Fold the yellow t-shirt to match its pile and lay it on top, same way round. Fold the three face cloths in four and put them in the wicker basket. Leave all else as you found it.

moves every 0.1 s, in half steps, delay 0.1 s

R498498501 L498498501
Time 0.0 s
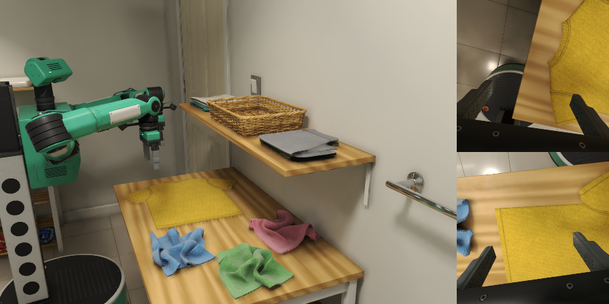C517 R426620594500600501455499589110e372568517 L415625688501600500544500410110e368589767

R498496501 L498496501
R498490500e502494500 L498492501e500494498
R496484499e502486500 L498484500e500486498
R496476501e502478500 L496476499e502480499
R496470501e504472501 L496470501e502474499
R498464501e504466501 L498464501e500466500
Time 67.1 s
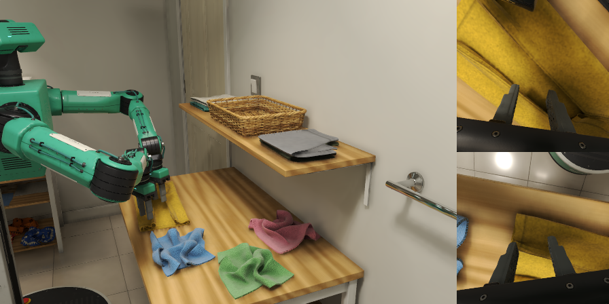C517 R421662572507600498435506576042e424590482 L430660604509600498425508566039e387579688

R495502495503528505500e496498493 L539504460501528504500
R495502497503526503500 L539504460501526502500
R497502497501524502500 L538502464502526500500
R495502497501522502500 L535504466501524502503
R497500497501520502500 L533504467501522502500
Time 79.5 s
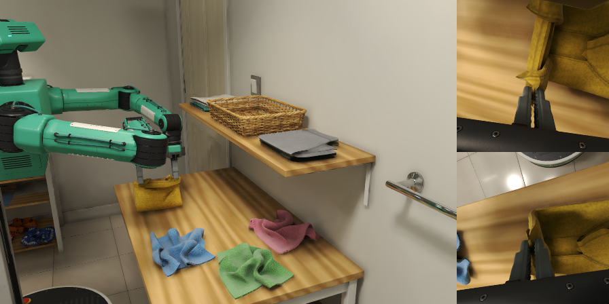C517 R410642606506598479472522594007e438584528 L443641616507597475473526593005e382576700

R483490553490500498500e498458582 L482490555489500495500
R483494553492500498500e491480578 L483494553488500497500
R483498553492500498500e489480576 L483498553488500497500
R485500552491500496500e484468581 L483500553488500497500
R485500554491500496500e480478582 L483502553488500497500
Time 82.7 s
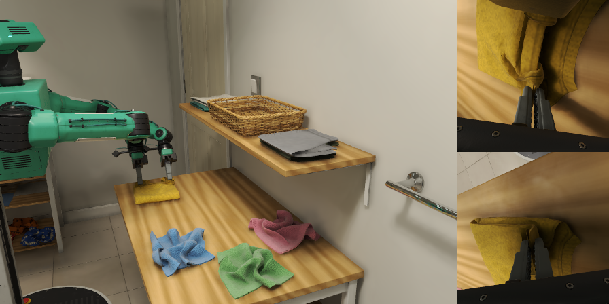C517 R396664656515586451476551582007e412584598 L429663666518579441477561576005e337597735

hold
hold
R499498498498500500500 L499498496
R499498498498500500503 L499498496500500500504
L499496498
R499496498502500500504 L498496500500500500507
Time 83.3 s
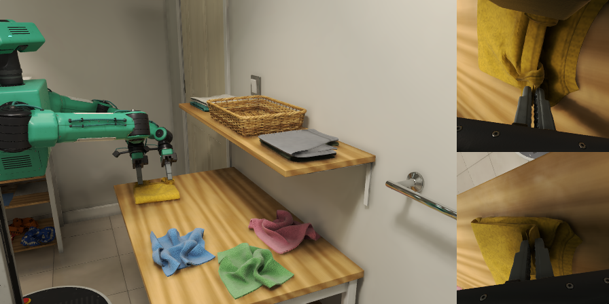C517 R397664656515585450476552582010e412584598 L430663666518579441477561576007e337597735

R498496500 L498496501
R498494501506500501510 L498494501508500502510
R497494505517500504500 L497492503521500507500
R497494505523500506500 L497492505529500509500
R497496505523500508500 L497496505529500507500
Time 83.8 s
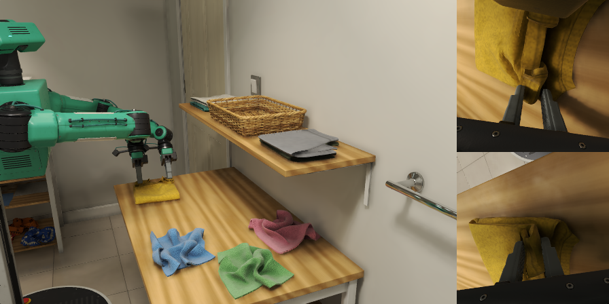C517 R396663657514589456475546585024e414583596 L429663667516583446476556579024e338595735

R496498507523500508500e523496473 L496500507527500507500
R496500509521500505500e521496474 L496500509527500509500e530476489
R496502507519500505503e518502476 L496500507525500508500e532474487
R494504509519500507500 L496500507523500508500
R496504509519500507500 L493502511523500508500
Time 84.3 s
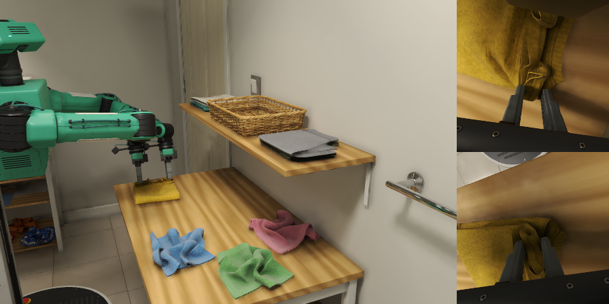C517 R395663659508596474473527592026e420582588 L429663670510595469473533590024e346587733

R495500511517500504497 L495500511521500507500
R494502517517500504500 L492502516523500508500
R489504526519498505496 L491504527525500506500
R488504530519500507500 L488504532521502505500
R487502534514500503503 L487502534515500506500
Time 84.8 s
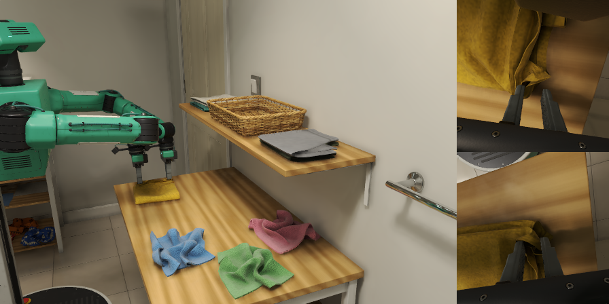C517 R394664664503600491471510595023e422585584 L427664674503599489471511595024e351583731

R487500534510500502500 L487498534511500505500
R487494534508500502500 L487494534510500502500
R490482531506500501500e486496521 L488484530506500501500
R491468527e489482520 L490468524
R493450519e495474513 L493450519502500500500
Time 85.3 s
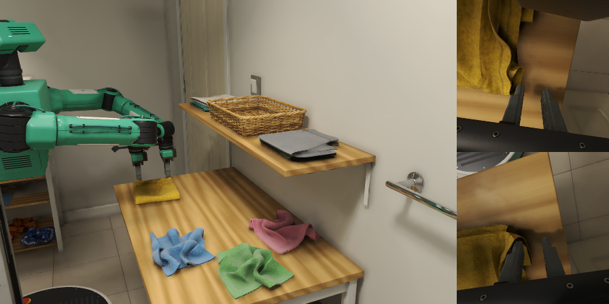C517 R391664673500600499471501596026e420586587 L424663684500600499471501596024e349581732

R493438511e497472512 L495436511
R497446505e501472504 L497444503
R498470501e499488504 L498472501
Re497500503
L500498498
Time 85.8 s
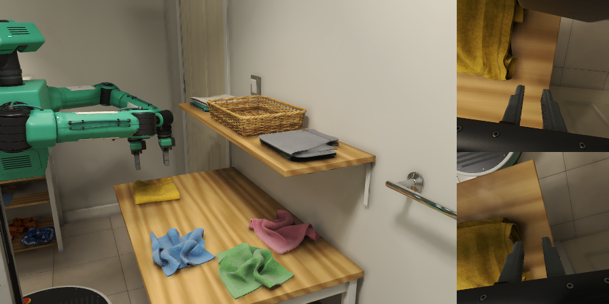C517 R390652677500600500471500596026e419580589 L423651687500600500471500596024e346575735

hold
B497503501
B487511502
B475521504
B466528506
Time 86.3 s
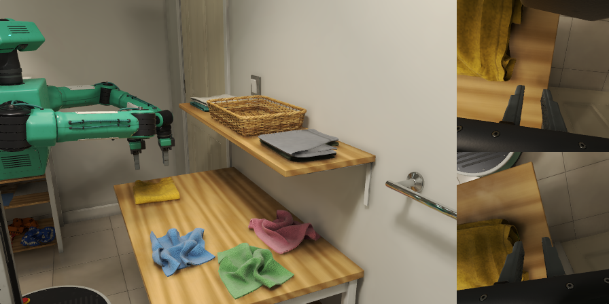C517 R388652678500600500471500596026e417580591 L421652688499600500471500596024e343575736

B463531507
B466528507
B475520505
B488509502
hold
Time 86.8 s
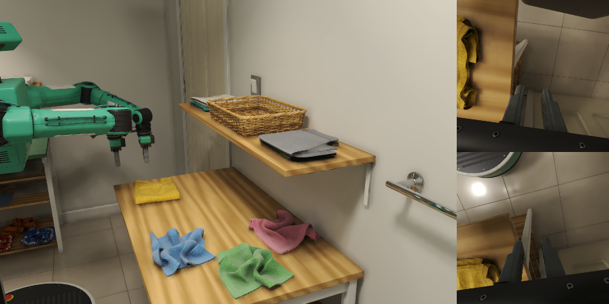C517 R363652688501600500469501595026e396580600 L396651699500600500469500595024e319575744

hold
hold
hold
hold
hold
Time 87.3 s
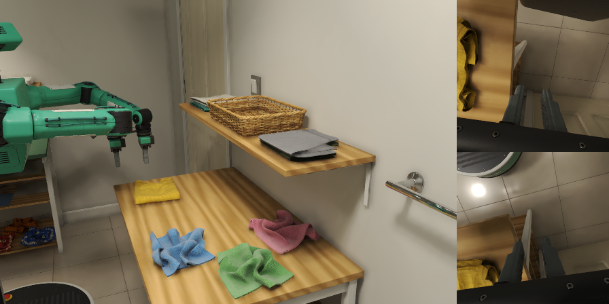C517 R364652687500600500469500595026e395580601 L397652699500600500469500595024e318575744

hold
R507500489500494500500 L502500492500494500500
R511500482502488500497 L501500488500490500500
R516502477502486499500 L500502485500486500500
R519502474502484499500 L500502484498484501500
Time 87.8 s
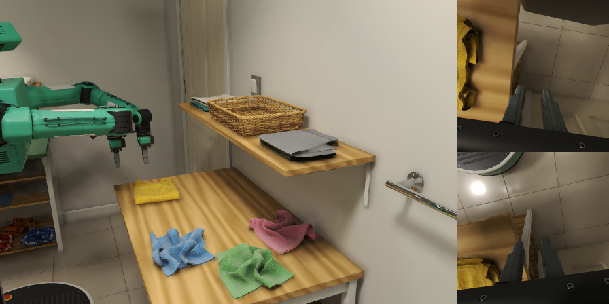C517 R365652686500600500465500594023e396580599 L397652698500600500465500594024e319575744

R519502472500482498500 L502502482498482501500
R522504470500480500500 L503502480500482502497
R524504469502478500500 L503504480500482500500
R527504466502478499497 L503504478498480500497
R526504463502476499500 L504504476498478501500
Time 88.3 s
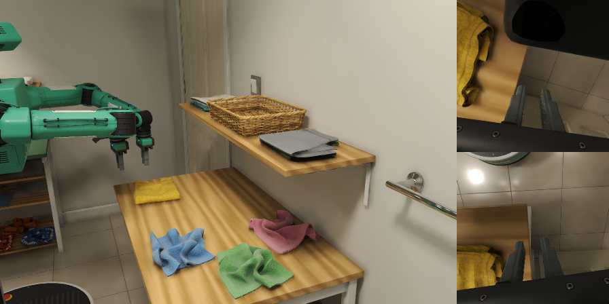C517 R371654679501600502449499586023e401580591 L397653693499600499451501587021e321577742

R526506463502474499496e522492462 L504504476498476501500
R530506462502474499500 L504504476498474501500
R531504460502472499500 L504504474498474501496e515506489
R531506458502472499500 L505504472498474501500e517504488
R533506457502472499496 L503506472498474501500e517506488
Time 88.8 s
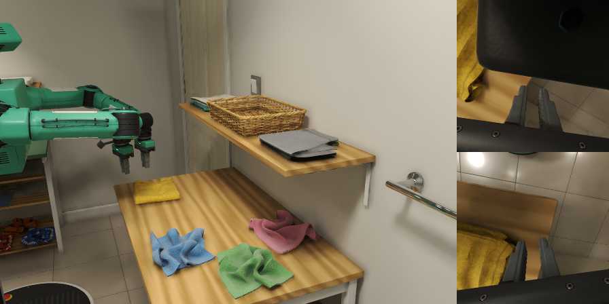C517 R378655669501600505430498572018e407578580 L399655687499600496432502574016e324579740

R533506457502470499500 L503508472498474501500
R533504457502470499500 L505506472498472500497
R533506457502470499500 L505506472498472500500
R533508457502470499496 L505504472498472501500
R534508455500470498500 L505506470498472501500
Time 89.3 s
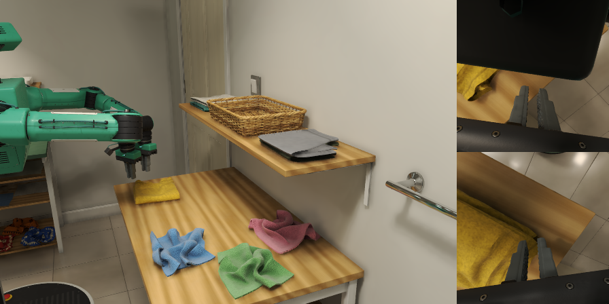C517 R388657658501600508413497550014e412578567 L400657680499600493416503554013e327581738

R532506454500470498500 L505506470498472501496
R531506456502470499500 L505506472498472501500
R533506459502472499500 L505504472498472501500
R531506458502472499500e507496456 L505506470498472501500
R531504460502472499497 L505506472498472501500
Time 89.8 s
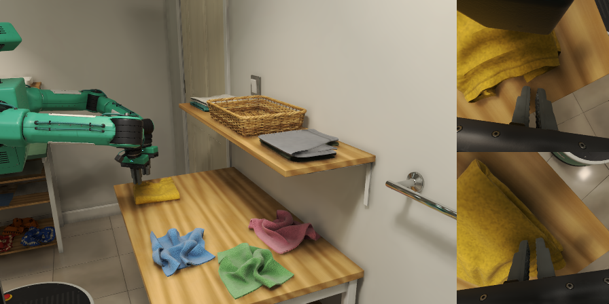C517 R397660647500600510403498524010e415578554 L402659673500600491405503530009e330584735

R530504462502474499500 L504506474498474501500e516504487
R528506464502474500500 L504506476498474501503
R526506463502476500500 L504504476500476502503
R525504465502478499495 L504504476500476502503
R524504469502478499500 L503504478498478500495
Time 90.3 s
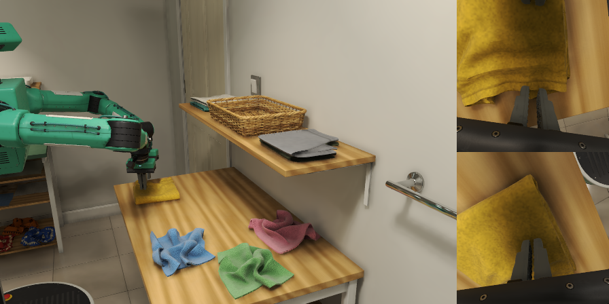C517 R405662637498599512400498500004e416578542 L403661667501599489400501506012e334585732

R521504472500478498500 L503504480498478500488
R519504474500482498500 L503504480498480501500
R518502476502484499500e499494477 L503504480498482501500
R516502475502484500500 L502504484498482500500
R513500481500486500500 L502502484500484500500
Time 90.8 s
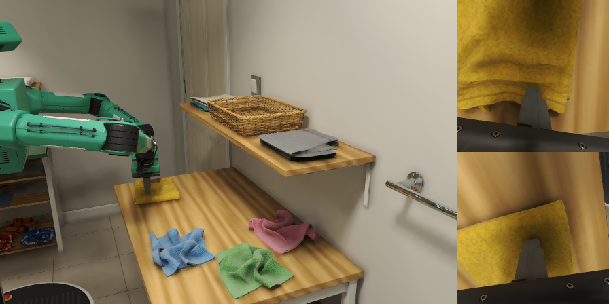C517 R411663630497599513402499481000e416577534 L405663661502599487401500487000e336588729

R507502487500492498500 L501502486500486502500
L501502488498488501500
R498498500500500500500 L500500494498492500500
hold
hold
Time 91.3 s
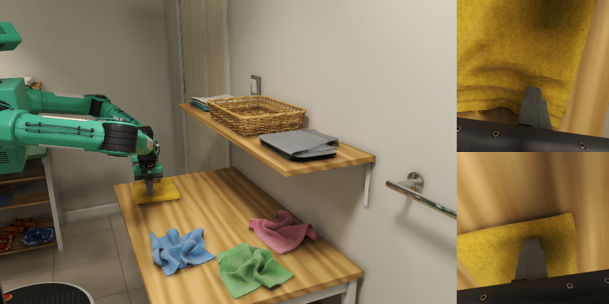C517 R413664627496599514403500475000e416577531 L405664658503599486403500475000e337589728

hold
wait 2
R498498501
L498498501
hold
hold
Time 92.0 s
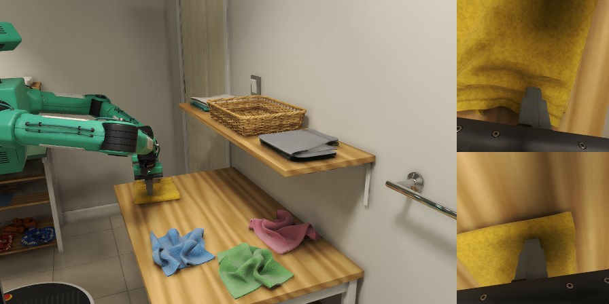C517 R413663628496599514403500475000e416577532 L405663658503599486403500475000e337589728

hold
R498506500 L498504500
R498512500 L498512500
R498518500 L498518500
R498520500 L498518500
R498520500 L498516500
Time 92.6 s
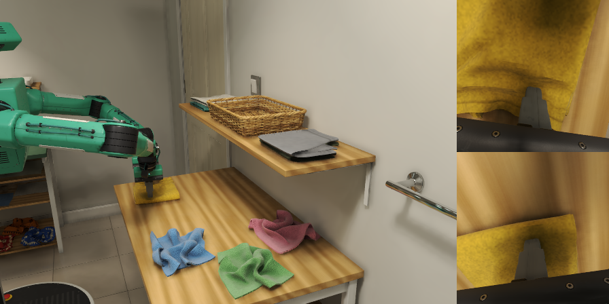C517 R413667628496599514403500475000e416578532 L405666658503599486403500475000e337590728

R498516500 L498514500
L498508500
R499504498
hold
hold
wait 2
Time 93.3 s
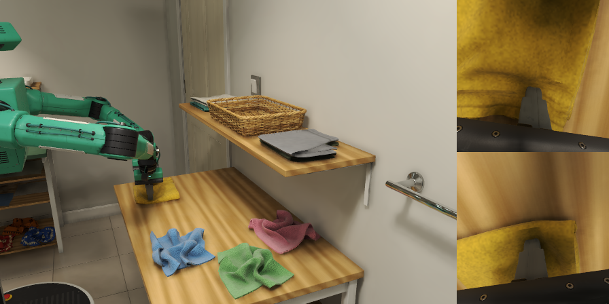C517 R413669628496599514403500475000e415580533 L405668658504599486403500475000e337592727

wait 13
R495504497 L492502498
R489504495 L488502497
R485504492500498500500 L485502494502498500500
R484502492 L481502493
R482502491500498500500 L479500493500498500500
R479504493500496500500 L477502492500496500500e497498503
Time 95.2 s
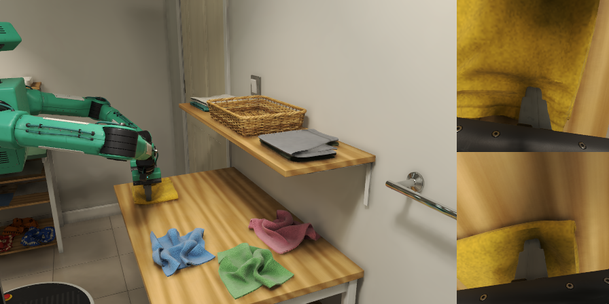C517 R411669627496599514403500474000e415580532 L403669657504599487403500474000e336592728

R479504493 L476502490
R480504491498498501500 L478500490500498500500
R485504492498498501500 L483502494
L492502498500498502500
hold
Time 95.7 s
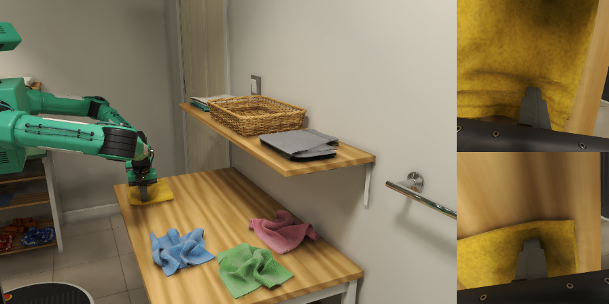C517 R407669625496599513404500472000e415580531 L398669656505599487404501472000e335591729

hold
R487502495500498500500 L487500495
R479502493 L477500492500498500500
R476504490500496500500 L472502489500496500500
R474504489e500496498 L472502489500496500500
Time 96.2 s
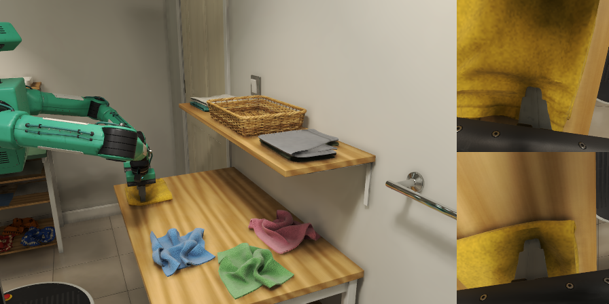C517 R405669625496599513404500471000e415580530 L396669655504599487404500471000e334592730

R476504490500496502500e500498498 L472500489
R474504489 L471502491500496500500
R476502490500496500500 L472502489
R476504490500496500500 L472500489500496502500
R476504490 L472502489
